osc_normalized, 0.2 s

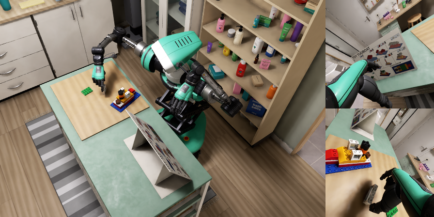R 487 -294 80, 0 -1 -100, 74 67 0, 53, tips 15 0 124, 15 93 126, 7 44 74, -10 40 66, -22 39 60. L 420 275 275, 1 1 -100, -100 0 -1, 96, tips 15 12 123, 21 -106 124, 4 -106 125, -13 -107 122, -28 -104 102. Base. Camera 1204 820 1412, -48 -41 -78, -66 75 1

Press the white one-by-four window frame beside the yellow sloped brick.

[0.000, 0.000, 0.000, 0.000, 0.000, 0.000, -0.10, 0.000, 0.000, 0.000, 0.000, 0.000, 0.000, 0.000, 0.000, 0.000, 0.000, 0.000, 0.000, 0.000, 0.000, 0.000, 0.000, 0.000, 0.000, 0.000, 0.000, 0.000, -1.00, 0.000, 0.000, 0.000, 0.000, 0.000, 0.000, 0.000, 0.000, 0.000, 0.000, 0.000, 0.000, 0.000, 0.000, 0.000, 0.000, 0.000, 0.000]
